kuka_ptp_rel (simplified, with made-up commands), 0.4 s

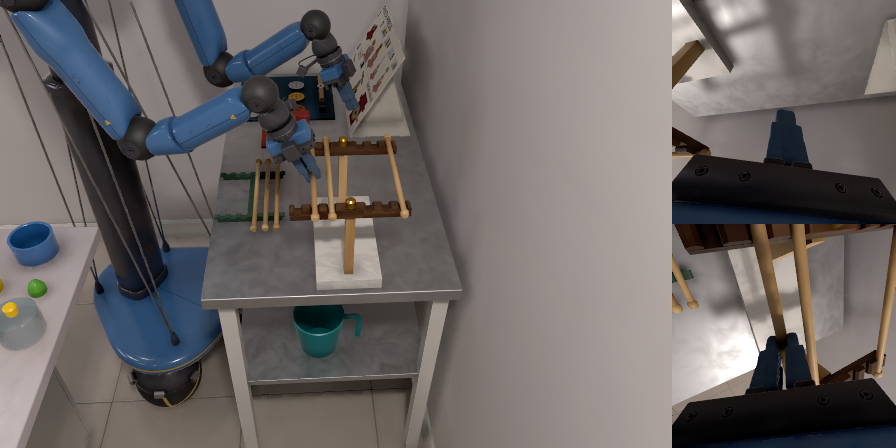R joints -17 21 102 6 -97 79, 599 -35 223, 38 23 -89, 77 45 45, 11. L joints 10 8 118 2 -100 -4, 542 290 215, 45 5 -89, -10 100 0, 0. Torso joints 744. Base. Camera 1102 -927 989, -33 67 -67, 89 45 1

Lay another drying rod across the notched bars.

R: GRIP(25.8)
